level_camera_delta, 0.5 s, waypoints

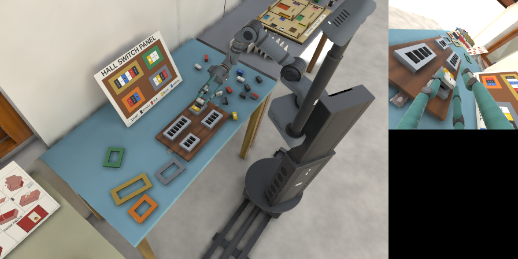R 56 1187 1041, -60 30 -74, -19 -95 -23, 51. Base. Camera 2219, 1 82 57, 100 -1 0

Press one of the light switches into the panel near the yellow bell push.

R501511500501500500489 B500500500
